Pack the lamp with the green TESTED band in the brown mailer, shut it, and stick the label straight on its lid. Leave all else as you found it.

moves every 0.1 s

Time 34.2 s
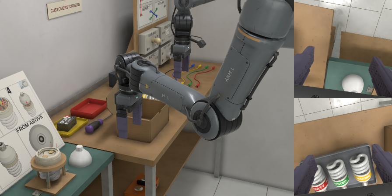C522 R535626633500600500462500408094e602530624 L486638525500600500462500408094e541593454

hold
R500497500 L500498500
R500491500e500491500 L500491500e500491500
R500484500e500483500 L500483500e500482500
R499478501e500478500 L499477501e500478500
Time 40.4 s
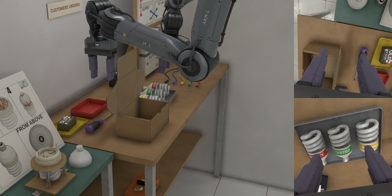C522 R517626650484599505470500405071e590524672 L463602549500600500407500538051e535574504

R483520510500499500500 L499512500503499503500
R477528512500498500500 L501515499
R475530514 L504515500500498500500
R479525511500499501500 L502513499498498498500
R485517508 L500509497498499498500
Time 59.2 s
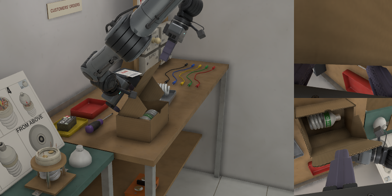C522 R511597585456588480477467408000e569518668 L478639591528564571444571458085e489554485

R475496482496498496500
R486502491 L503500500
R493509498499500500500 L505500500501501501500
R499512500500500501500
R502511500501500502500 L502501500500500501500
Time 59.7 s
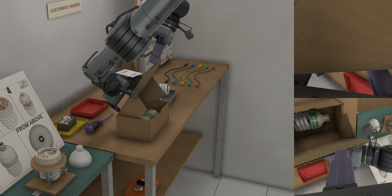C522 R504599580460588476477465409000e563520664 L479639591528564571443571459085e489555484

R505509498501500504500
R507508497502500505500
R508508497502500506500
R508509497502500507500
R509512496504500509500
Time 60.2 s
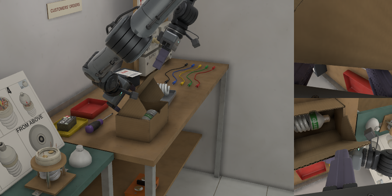C522 R508603578451585478481465408000e568525665 L479639591528564571442570459085e489555484

R509515496505500511500e516515500
R509518497504501511500e518518498
R507519499505501511500e517523494
R504522500505501512500e512527488
R501526502505501513500e508531482
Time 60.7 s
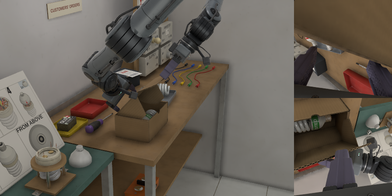C522 R513611575436575484488469406000e577536663 L479639591527564571442570459085e489554484

R499528503506501513500e508534478
R498527503506501513500e511534476
R496526504506501513500e513531476 L502501499500501500500
R493526504506500512500e514528477 L502501499
R489522505505500512500e510523479
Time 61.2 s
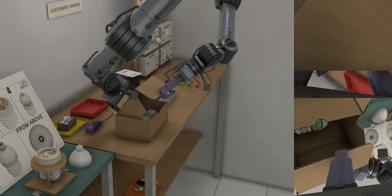C522 R512626577420559491494476403000e583553651 L479639591528565571441570460085e489554484

R485517507504501511500 L502501499500500500500
R482506508504501510500
R480493509503500507500
R485490507502500504500 L502501500500501500500
R492494504
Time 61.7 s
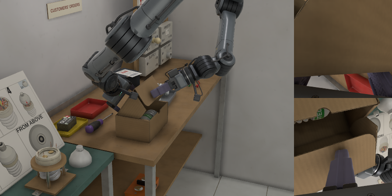C522 R503628580412546494497481402000e583557646 L479639591528564572441570460085e489555484

hold
hold
hold
R501510499504500511500 L502504497501504505500
R503519497508500520500 L502505496503507509500
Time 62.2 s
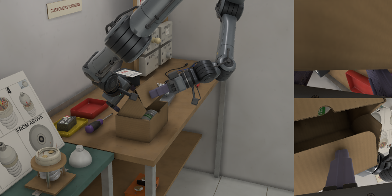C522 R502629581408540495498484401000e583559642 L479639591528564572438569462085e489554484

R507522494506500515500e514526463 L503506495504508509500
R506521496502500506500 L503505497504508509500
R505521499 L502506498503508508500
R506518498 L503507498502507507500
R507510498 L503507498502505506500
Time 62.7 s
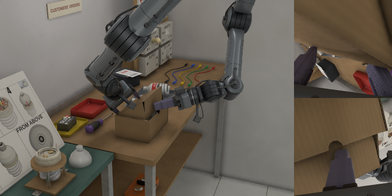C522 R506640578404527497500489401000e588569629 L481642590528564572423559477085e488554484

R510502497e509502498 L503508498502504505500
R512498496e513501500 L503510497501504505500
R514495496500500499533e512500503 L504513496500504505500
R520491497501500497500e514497511 L503512497501504505500
R524486503503500495500e521493519 L501510498501503505500
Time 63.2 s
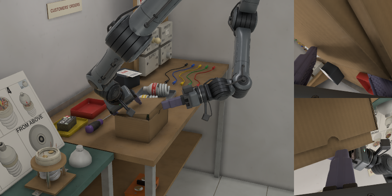C522 R515637577405530497500490400000e595569630 L482647589528564572417554485085e489555485

R523487521509499493500 L501509499500502503500
R519490540515498492500 L500508500500502502500
R516492550518497491500 L499506501
R515493551519497491500e509472537 L499505500
R512494552519498491500e507472533 L499504500
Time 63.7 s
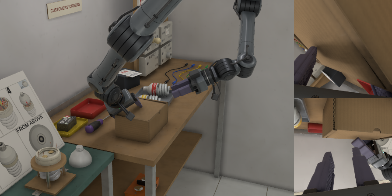C522 R524632601410544505505521402033e603557650 L482649589529563572416553487086e490555487

R509495553518498491500e508473529
R506497553518498491500e507473526
R501498554518498492500e504475522
R495500553517498492500
R491502552516498492500
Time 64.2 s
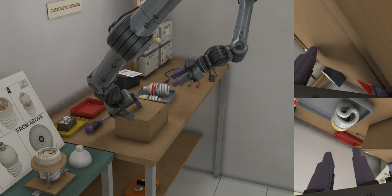C522 R524631630418554519514551415033e606542663 L482649589529563572416553488086e490555487

R487503552516498492500
R485503551516498493500
R484503550515498493500e491487508
R484504551515499492500e489488507
R483503552515499492500e489491505
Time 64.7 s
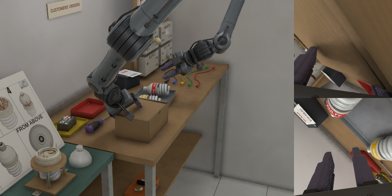C522 R515633659425557533525571435033e602534668 L482649589529563572416553488086e490555488

R484503550515499493500e489493504
R484503550515498493500
R484503550515498492500
R484502550515498493500
R485502547514499493500
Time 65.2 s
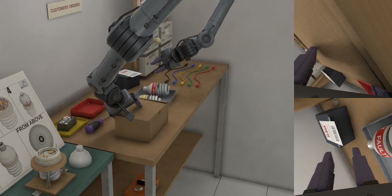C522 R505635687430554547537583459033e595533669 L482649589529563572416553488086e490555488

R488502538511499494500
R492501527508499496500
R496501513504500498500e491500498
R499500503
hold
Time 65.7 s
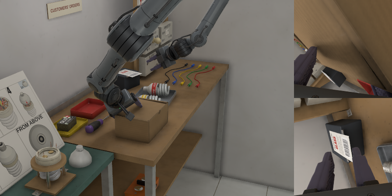C522 R502635697433553552542585468033e590533668 L482649589529563572416553488086e490555488

hold
hold
R500500500
R494503498
R485508494
R478511493
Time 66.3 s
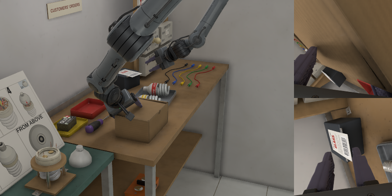C522 R499637695433553551542585467033e587535666 L482649589529563572416553488086e490555488

R477513499
R479514507
R482514511
R484513513
R485512512
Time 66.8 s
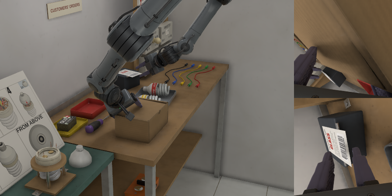C522 R487644699433553551542585467033e577544657 L482649589529563572416553488086e490555488

R488510510
R491507507
R495505505
R498503502
R499501501500501500467
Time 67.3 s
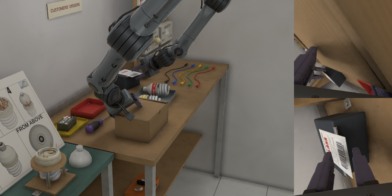C522 R483648702433553551542585467033e571549648 L482649589529563572416553488086e490555488

hold
hold
hold
hold
hold
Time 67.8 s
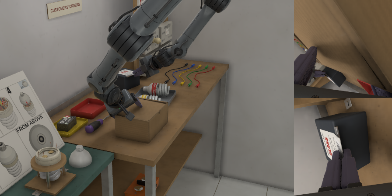C522 R483647703433552552541585468003e571549649 L482649589529563572416553488086e490555488

hold
R503509498499500498500
R503504498 L498496499
R503493498 L495483497
R503481498e511473529 L494468494499500502460
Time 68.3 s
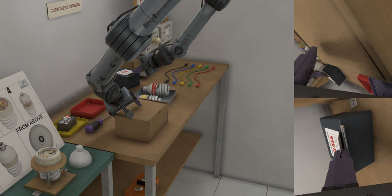C522 R482644703432551553541586469000e572547652 L481646588528564571416552487085e488554485

R504471497 L493459491497500503460
R503462495499499500500 L496464489492502505460
R504457489499496500500 L502480485486504509500
R504464477499490501500 L507492483481505511500e485482501
R503481459499481503500 L508496481480506512460e485483509
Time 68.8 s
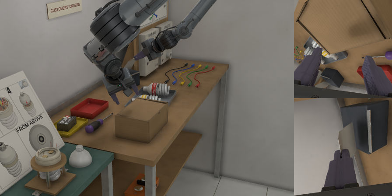C522 R485626699430553549543585469000e584529669 L480632582523578559410540483069e481545475

R501494447499476505500 L507495480480506513460
R501498445499474505500e506498502 L508495480479506513472
R501498445499474505500e502498501 L507494481479506513500
R501497446499474506500 L506494482480506513500
R503499444499474505500 L506495483482505511500
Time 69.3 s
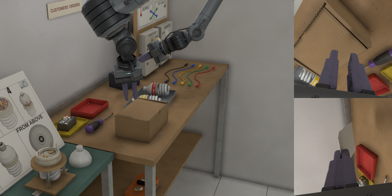C522 R486622667411546507545589490000e587527670 L485628570504598519401507484020e475539486

R504500444499474505500e502507497 L505495488486503508500
R503499445498474505500e500507496 L502497493491502505500
R504500445498474505500e498508495
R505502445499474505500e493509494
R505503445499474504500
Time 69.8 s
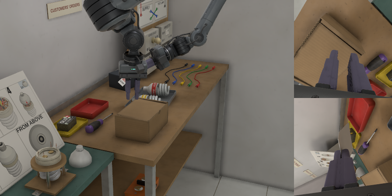C522 R489622636415537462537593508000e586531668 L486627566496600505401496488020e475537494

R506504446499474504500 L500500500
R506504446498475505500
R507505446498475505500
R508505447499474504500
R508505450499475504500
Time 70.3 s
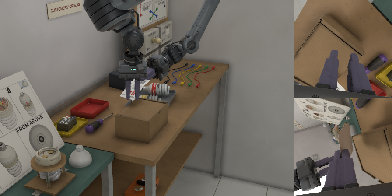C522 R493625609437530428523595520000e574536661 L486627566496600505401497488020e475537494

R507507453499477504500
R508514465499482503500
R506522485500490502500
R506525499500496501500 L503505505
R504521504 L507515514
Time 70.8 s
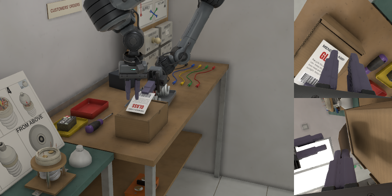C522 R497634592462526411510597524000e566546649 L486627567496600505401497488020e475538494

R503517506 L509520519
R502515506 L508519518
R501511504 L505513511
R501505501 L502505504
hold
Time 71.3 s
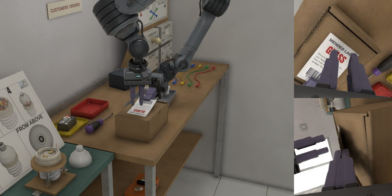C522 R498640594462526411510597523000e568553643 L490635574496600505401497488020e480542502

hold
L500500500
L500505501
L501515501
L502520501
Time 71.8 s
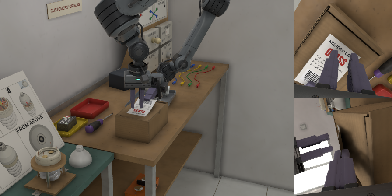C522 R498640594462526411510597524000e568553643 L490640574496600505401497488020e480543503

L501518500
L500514500
R499500500 L500511500
R500500500500499500513 L501507500
L500503500
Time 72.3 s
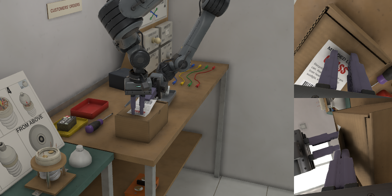C522 R498640594463526411509597524000e568553643 L490645574496600505401497488020e483545504

hold
hold
hold
R500500500
R502499507
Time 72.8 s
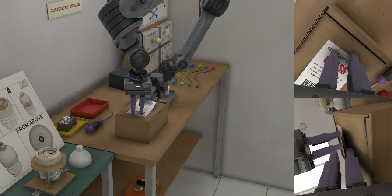C522 R498640594463526411510597524013e568553642 L490645575496600505401497488020e483545504

R508497518
R512497528505500498500
R514499532512500495500
R512504529515500493511
R510511520514500493500e497474520
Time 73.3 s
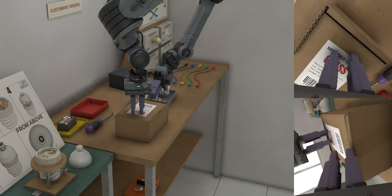C522 R504640608465541416516591538013e568541654 L490645575496600505401497488020e483545504

R504513506510500495500e499488509
R499510496505500498500e499499500
R497506492e499504496 L503503504
L507503513
L510503522
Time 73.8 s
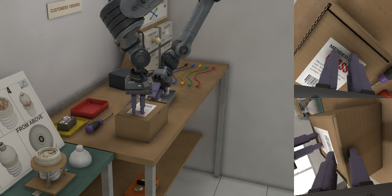C522 R504645608466550420520587546024e568539656 L491645577496600504401497488020e484545506

L512503526
L512503525e509500522
L512503525
L513503526
R499499498 L512503525
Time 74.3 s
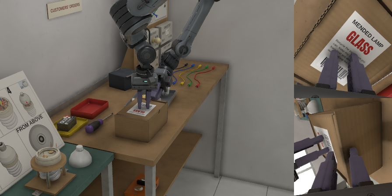C522 R504645608466550420520586546025e568539656 L496645589496600504401496488020e489545518

L511500523
L511496522
L504485510501499500530
L497469496
R503493503500500500526 L491461482
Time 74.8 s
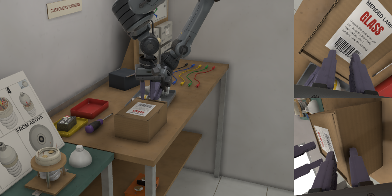C522 R504644608466550420519587546024e568539656 L498636594496600505401497487032e490543523

R510482510e513483518 L487462472e472486471
R516471519e524475527 L485465467e468477471
R520463523e528468530 L484466466e466467473
R519465521e526471525 L486471469e471465478
R515473516e521478517 L490478476e479470484
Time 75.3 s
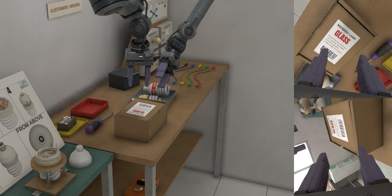C522 R513628618466550421520586546050e579525669 L491618577496600506401497487050e474530508

R509483509 L494487484e488481491
R503493504
L499499499
hold
hold
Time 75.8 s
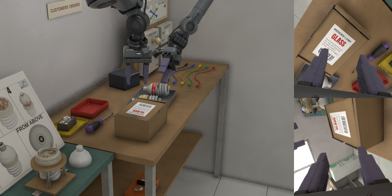C522 R514625620466550420519586546050e582522672 L490615575496600505401497487050e471525505

hold
hold
hold
hold
hold
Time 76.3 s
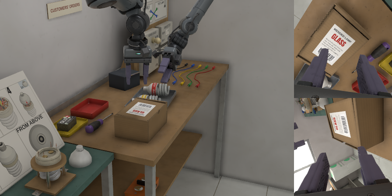C522 R514625619466550420519587546050e582522672 L490615575496600505401497487050e471525505

done
